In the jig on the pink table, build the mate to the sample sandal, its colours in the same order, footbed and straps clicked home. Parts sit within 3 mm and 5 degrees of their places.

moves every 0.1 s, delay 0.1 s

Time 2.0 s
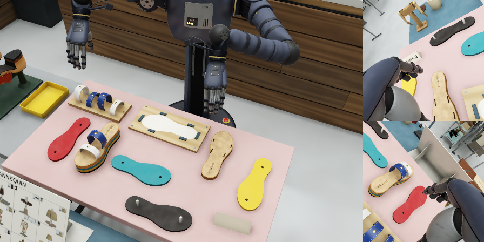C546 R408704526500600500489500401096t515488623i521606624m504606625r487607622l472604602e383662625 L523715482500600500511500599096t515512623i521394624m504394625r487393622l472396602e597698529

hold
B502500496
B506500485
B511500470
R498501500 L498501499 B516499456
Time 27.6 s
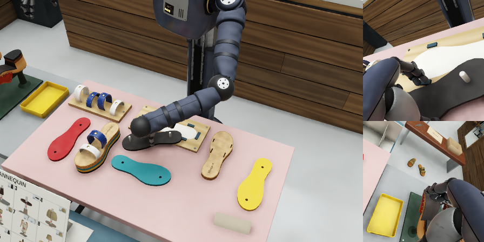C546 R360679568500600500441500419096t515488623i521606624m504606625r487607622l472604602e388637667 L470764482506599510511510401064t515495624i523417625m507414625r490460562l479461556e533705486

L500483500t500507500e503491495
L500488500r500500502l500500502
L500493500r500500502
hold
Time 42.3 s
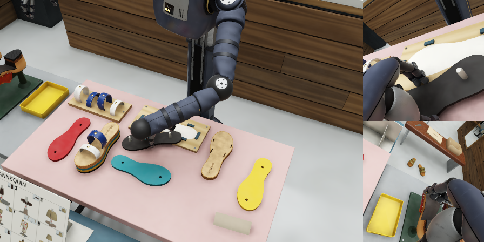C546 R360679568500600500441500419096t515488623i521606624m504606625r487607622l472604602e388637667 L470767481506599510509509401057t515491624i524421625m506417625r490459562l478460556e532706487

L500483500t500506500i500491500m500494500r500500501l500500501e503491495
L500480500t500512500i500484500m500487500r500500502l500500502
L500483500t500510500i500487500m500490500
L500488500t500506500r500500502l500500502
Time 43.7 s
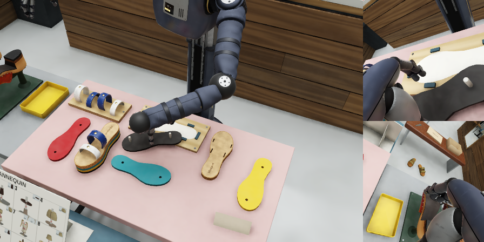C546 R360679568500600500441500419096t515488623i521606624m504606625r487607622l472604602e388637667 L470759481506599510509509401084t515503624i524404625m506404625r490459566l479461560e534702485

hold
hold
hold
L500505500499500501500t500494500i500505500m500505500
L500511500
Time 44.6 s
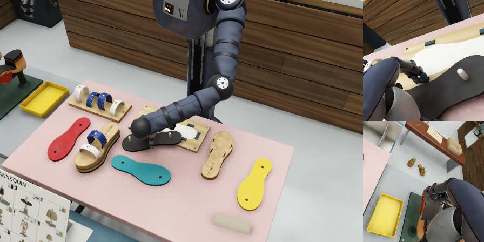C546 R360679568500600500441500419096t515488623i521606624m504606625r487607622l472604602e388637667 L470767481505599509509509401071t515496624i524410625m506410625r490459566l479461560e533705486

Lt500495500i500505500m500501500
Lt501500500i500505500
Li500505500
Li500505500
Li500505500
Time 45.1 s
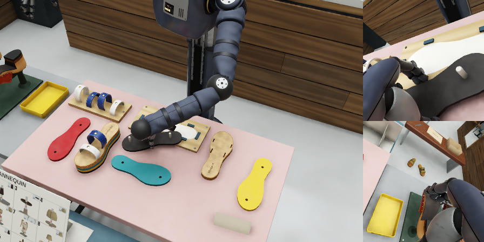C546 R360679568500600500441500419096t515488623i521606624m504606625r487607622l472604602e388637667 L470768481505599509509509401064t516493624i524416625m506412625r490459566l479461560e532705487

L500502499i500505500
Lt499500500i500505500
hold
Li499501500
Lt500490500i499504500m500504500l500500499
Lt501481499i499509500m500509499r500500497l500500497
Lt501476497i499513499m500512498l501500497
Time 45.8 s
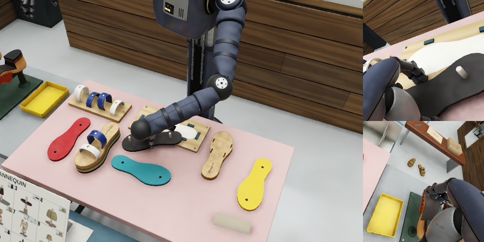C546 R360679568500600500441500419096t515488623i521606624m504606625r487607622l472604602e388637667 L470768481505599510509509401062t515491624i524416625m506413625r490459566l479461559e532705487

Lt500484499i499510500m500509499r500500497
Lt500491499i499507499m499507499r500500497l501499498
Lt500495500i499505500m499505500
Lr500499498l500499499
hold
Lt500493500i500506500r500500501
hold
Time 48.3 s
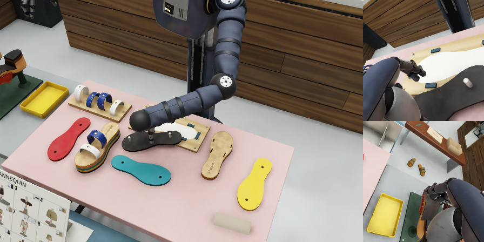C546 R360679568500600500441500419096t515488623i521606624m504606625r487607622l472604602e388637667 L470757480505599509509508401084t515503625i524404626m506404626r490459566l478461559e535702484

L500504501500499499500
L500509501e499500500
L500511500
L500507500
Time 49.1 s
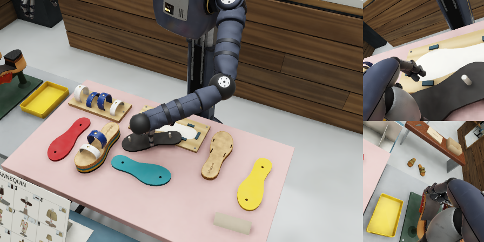C546 R360679568500600500441500419096t515488623i521606624m504606625r487607622l472604602e388637667 L470761481506599509510508401084t515503625i524404626m506404626r490459566l479461560e534703485

L500512499500500501500
L501514500t500496500i500504500m500505500
L501513500t500496500i500504500m500505500
L500510500t500496500i500504500m500505500
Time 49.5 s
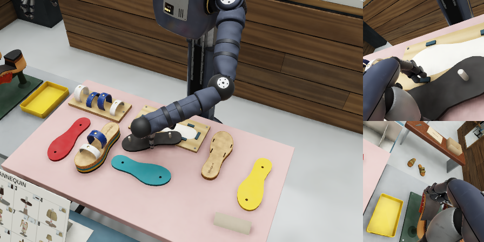C546 R360679568500600500441500419096t515488623i521606624m504606625r487607622l472604602e388637667 L470766480505599509510508401075t515499625i524408626m506409626r490459566l479461560e533704486

L500505500t500496500i500504500m500505500
L500502500t500496500i500504500m501500500
Lt500496500i500504500m500499500
Lt500496500i500505500m500499500
Lt500501500
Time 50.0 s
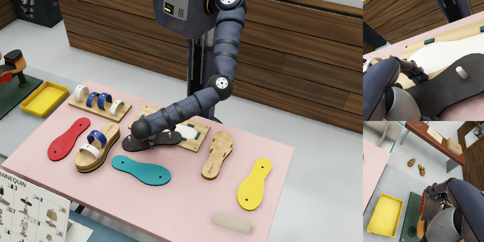C546 R360679568500600500441500419096t515488623i521606624m504606625r487607622l472604602e388637667 L470768481505599509510509401066t515493625i524412625m506412625r490459566l479461560e532705486

hold
Li499505500
Li499505500
Li499505500
Li500506500
hold
Lt500496500i500503500m500502500
Lt500487499i499507500m500507499r500500497l500500498
Lt501478498i499511500m500511499
Lt501478497i499513499m500512498r500500497l500500497
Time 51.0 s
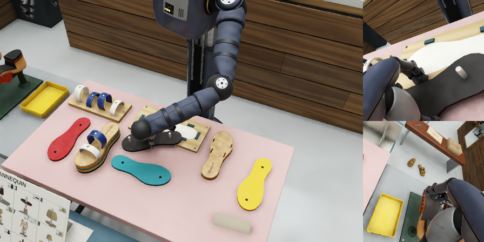C546 R360679568500600500441500419096t515488623i521606624m504606625r487607622l472604602e388637667 L470768481505599510510509401062t515491624i524415625m506413625r490459565l479461558e532705486

Lt500481498i499513499m500514498r500500497
Lt500488499i499510499m500512498l501500498
Lt499494500i499506500m500508499r500500497l500499498
Lt499496500i499505500m500506499r499499498
hold
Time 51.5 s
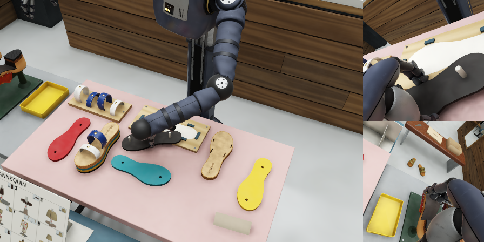C546 R360679568500600500441500419096t515488623i521606624m504606625r487607622l472604602e388637667 L470768481505599510510509401058t516489624i524418625m506415625r490459561l479460555e532705486

Lt500493500i500505500m500506500r500500501l500500501
hold
hold
hold
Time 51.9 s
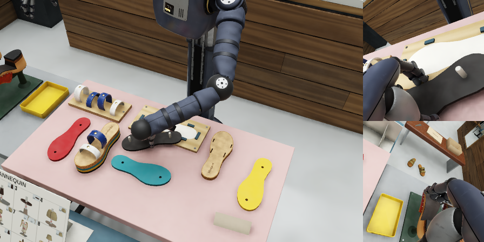C546 R360679568500600500441500419096t515488623i521606624m504606625r487607622l472604602e388637667 L470768481505599510510509401058t515489625i524418625m507415626r490459561l478460555e532705486

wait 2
L500501499t500497500i500503500m500503500
L501499499t500501500i499500500m500499500
L501494499t500502500i500498500m500498500
L500488499t500503500i500496500m500497500
L500483500t500506500i500493500m500495500r500500501l500500501
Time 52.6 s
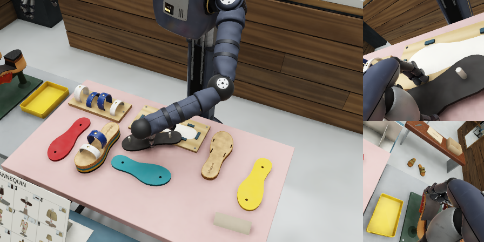C546 R360679568500600500441500419096t515488623i521606624m504606625r487607622l472604602e388637667 L470766480505599509510509401060t515490625i524417625m507414626r490459561l478460556e533705486

L500481501t500512500i500488500m500489500r500500502l500500502
L500483500m500492500
L500487500i500494500r500500502l500500502
L500493500m500499499r500500502
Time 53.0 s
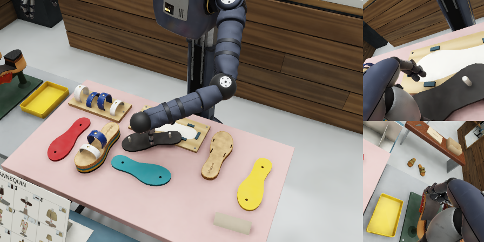C546 R360679568500600500441500419096t515488623i521606624m504606625r487607622l472604602e388637667 L470759480505599509510508401082t515502625i524405625m507404626r490459563l478460557e535703485

hold
Lr500500502l501501501
Lr500501501
hold
L500502500
L500504500500500499500
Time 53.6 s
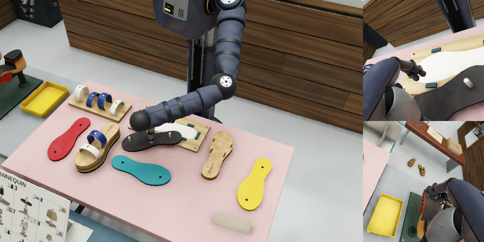C546 R360679568500600500441500419096t515488623i521606624m504606625r487607622l472604602e388637667 L470757481505599509510508401084t515503625i524404625m507403625r490460566l479461559e535702484

L500508500
L500511501
L500508501
hold
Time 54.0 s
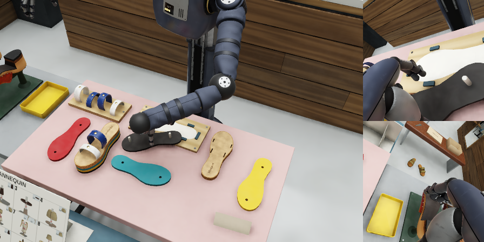C546 R360679568500600500441500419096t515488623i521606624m504606625r487607622l472604602e388637667 L470761481506599509510508401084t515503625i524404625m507403625r490460566l479461559e534703485

hold
L501506500t500497500i500504500m500505500
L501512499t500496500i500505500
L500514499i500505500m500506500
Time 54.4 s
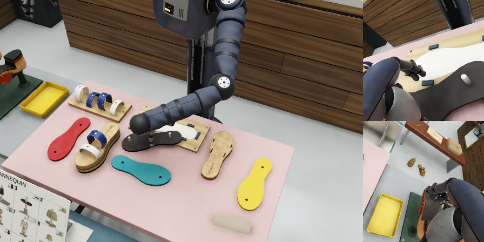C546 R360679568500600500441500419096t515488623i521606624m504606625r487607622l472604602e388637667 L470762481506599509510508401082t515502625i524405625m507404625r490460566l479461559e534704485

L500512500500499501500t499496500i500505500m500505500
L500509501i500505500m500505500
L500505500500500500500t500497500i500505500m500505500
Lt500497500i500505500m500500501
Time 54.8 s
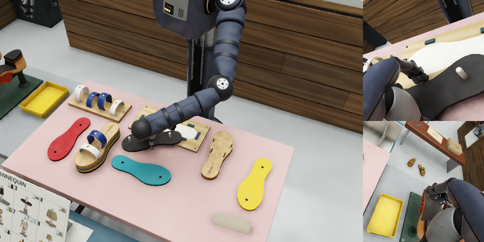C546 R360679568500600500441500419096t515488623i521606624m504606625r487607622l472604602e388637667 L470768481505599509511509401070t515497625i524412625m507412625r490460566l479461559e533706487

Lt500497499i500505500
Lt500497500i500505500m500499500
Lt500496500i500505500
L501502499t500494500i499506500
Lt499500500
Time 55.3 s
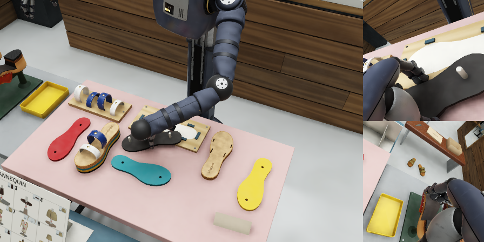C546 R360679568500600500441500419096t515488623i521606624m504606625r487607622l472604602e388637667 L470768481505599510511509401064t515492624i524415625m507411625r490460566l479461559e532706487

Lt500501500
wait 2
Lt500499500i500501500
Lt500490500i499505500m499505500r500500499l500500499
Lt501481499i499509500m499509499r500500497l500500497
Lt501476497i499513499m500512498
Li499513499r500500497l501500497
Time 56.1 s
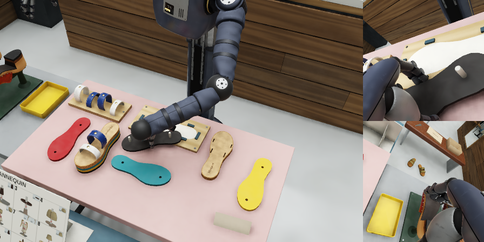C546 R360679568500600500441500419096t515488623i521606624m504606625r487607622l472604602e388637667 L470768481505599510511509401060t515489625i524416625m506412625r490460564l479461557e532706487

Lt501483498m500511499r500500497l501499498
Lt500491499i499509499m500508499r500500497l500499498
Lt500497500i499506500m500505500r500499498
Lt500496500r499498499
Lr499499501l500500501
Lt500493500i500506500
hold
Lr500500501
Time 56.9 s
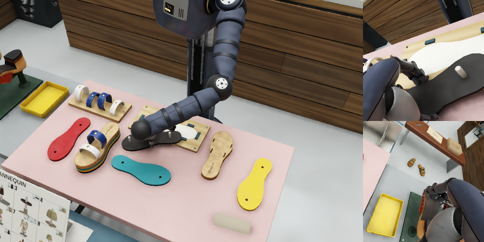C546 R360679568500600500441500419096t515488623i521606624m504606625r487607622l472604602e388637667 L470768481505599510511510401057t515488625i524418625m507414625r490459561l478460555e532706487

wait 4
L501501499t500497500i500503500m500502500
L501499499t500501500i499500500m500501500
L501494499t500502500i500498500m500498500e503495497
L500488499t500503500i500496500m500497500e504491495
L500482500t500506500i500493500m500494500r500500501l500500501e504492495
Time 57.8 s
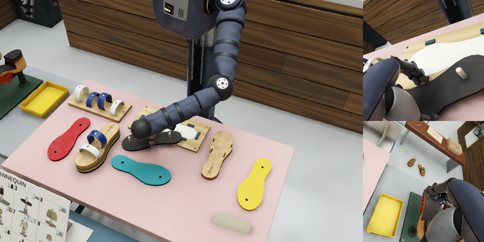C546 R360679568500600500441500419096t515488623i521606624m504606625r487607622l472604602e388637667 L470766480506599509511509401059t515490625i524417625m507414625r490459562l478460555e533705486

L500481501t500512500i500488500m500489500r500500502l500500502
L500483500t500511500m500493500l501501503
L500487500r500500502
L500493500r500500502l500500501
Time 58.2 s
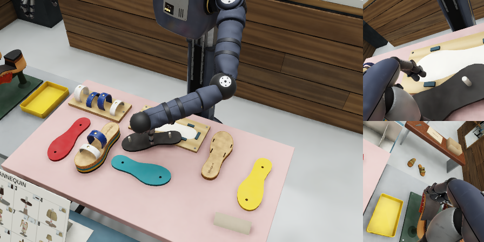C546 R360679568500600500441500419096t515488623i521606624m504606625r487607622l472604602e388637667 L470758480506599509511508401082t515501625i524405625m507404625r490459563l479460558e535702484

Ll500500501
Lr500500502
Lm499500500
L501500500t500497500i500504500m499504500
L505502501t500491500i500505500m500505500
L511504502t500497500i500505500m500505500
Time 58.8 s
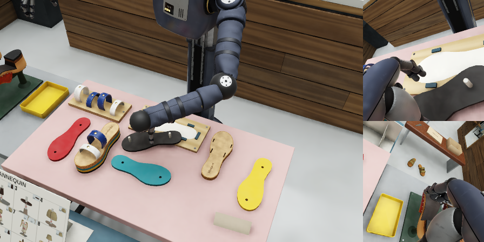C546 R360679568500600500441500419096t515488623i521606624m504606625r487607622l472604602e388637667 L470757480506599509511509401082t515502625i524405625m506405625r490459566l478461559e535702484

L515506502t500498500i500505500m500505500
L516507502t500498500
L513511501
L508514501
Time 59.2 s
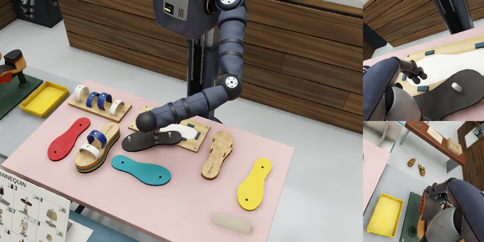C546 R360679568500600500441500419096t515488623i521606624m504606625r487607622l472604602e388637667 L475760481506599509511509401070t515497625i524412625m506411625r490459566l478461559e541703484

L503515501i500502500m500502500
L501513500t500492500i500505500m500505499r500500498l501500499
L500509500t500499500i500501500m500501500r500501500l501500500
L500506500i500498500m500498500l500500501
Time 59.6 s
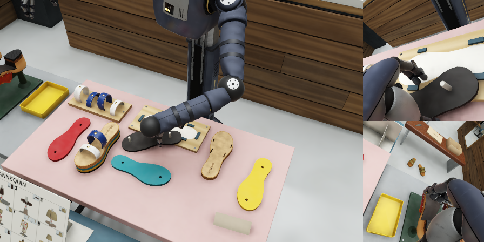C546 R360679568500600500441500419096t515488623i521606624m504606625r487607622l472604602e388637667 L477766482506599509511509401064t515493625i524414625m506414625r490459566l479461559e542705486

L500504500r500500501
hold
hold
hold
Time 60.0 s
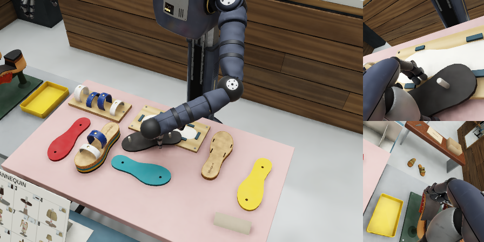C546 R360679568500600500441500419096t515488623i521606624m504606625r487607622l472604602e388637667 L477768482506599509511509401066t515494625i524413625m506412625r490460566l478461560e541706486

L500499500t500497499i500505500m500505500
L500498500
L500499500t500496500i500505500m500505500
L500501500500499500500t500495500i500505500m500505500
Lt500495500i500505500m500505500
